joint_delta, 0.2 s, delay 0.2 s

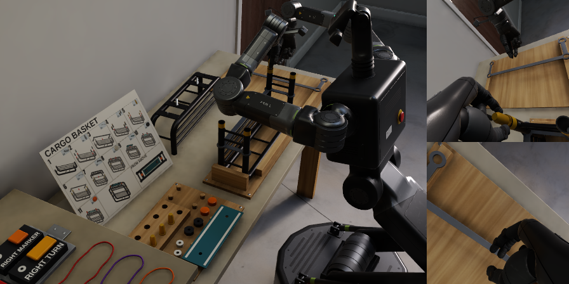R joints 100 57 -85 56 -79 93 -97, 576 -429 101, -9 77 -63, 7 -62 -78, 19, tips 15 30 124, 24 64 126, 6 64 125, -10 41 66, -21 39 59. L joints 102 4 -64 97 69 -85 35, 460 -142 252, 2 -1 -100, -60 80 -2, 10, tips 15 -28 124, 15 -61 126, 7 -45 63, -10 -43 56, -22 -41 51. Torso joints 151. Base. Camera -332 1403 1180, 45 -66 -60, -83 -56 0

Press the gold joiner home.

R500500500500500500500499t500500500i500500500r500500500l499500499 L500500500500500500500506t500504500i499491500m500502509r500503506l501502507 B500500500
